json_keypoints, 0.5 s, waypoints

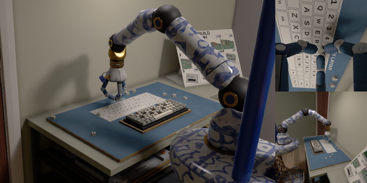R 626 -40 48, 0 0 -100, 91 -40 0, 17, tips 0 -17 132, 15 7 133, -14 7 133. Base. Camera -382 976 635, 61 -71 -36, -74 -67 6
{"arm": {"points": [625.7, -40.4, 168.2, 609.3, -32.9, 48.1, 643.0, -47.9, 48.2], "thumb": [0.0, -17.0, 131.7], "index": [14.5, 6.8, 132.6], "middle": [-14.5, 7.3, 132.6]}, "base": [0.0, 0.0, 0.000]}

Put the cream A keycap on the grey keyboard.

{"arm": {"points": [507.0, -13.7, 188.2, 500.1, 2.1, 68.2, 514.2, -29.1, 68.1], "thumb": [0.0, -16.6, 132.3], "index": [12.4, 6.4, 131.5], "middle": [-12.4, 6.7, 131.4]}, "base": [0.0, -0.1, 0.000]}
